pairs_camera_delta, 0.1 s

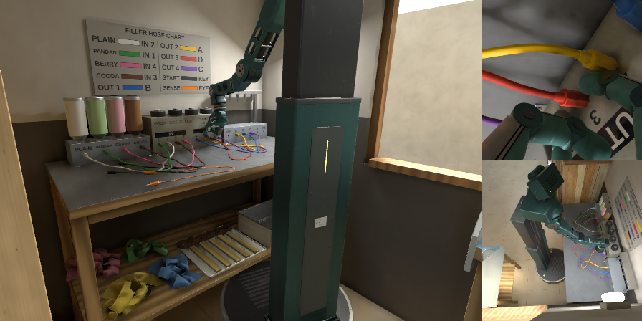R -141 -117 1428, -28 79 54, -57 -59 57, 37, tips 0 29 106, 23 13 151, -22 13 151. Base. Camera 298, 1 -97 -25

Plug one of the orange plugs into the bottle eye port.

grip=-2 thumb thumb_x=+0 thumb_y=+0 thumb_z=+0 index index_x=-2 index_y=-1 index_z=+0 middle middle_x=+1 middle_y=-1 middle_z=+0 | base forward=+0 left=+0 turn_left=+0.0
